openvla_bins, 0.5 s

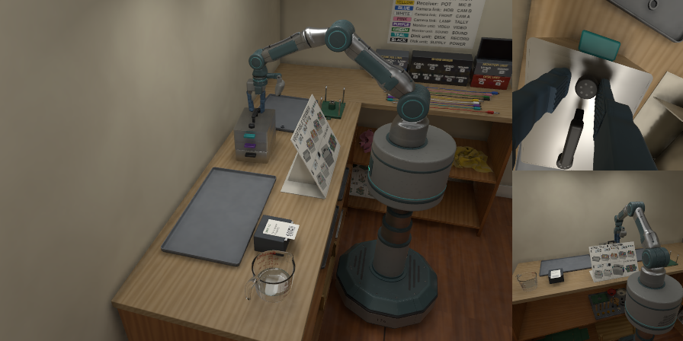R 23 -291 2032, 4 81 58, 98 8 -18, 34. Base. Camera 1116, -3 -82 -58

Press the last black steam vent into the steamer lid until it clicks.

117 115 122 128 128 128 98 128 128 128
